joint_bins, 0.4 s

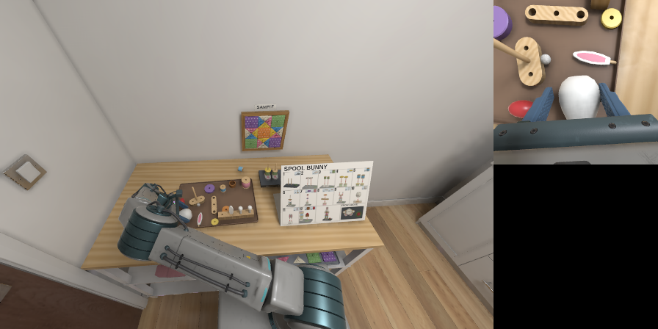R joints -73 72 -37 69 17 63 118, 466 412 797, 10 -43 -90, -97 -25 1, 69. Torso joints 546. Base. Camera 5 145 1561, 71 -5 -70, -7 -100 0

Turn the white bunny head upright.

123 158 114 85 107 177 148 160 128 128 128 128
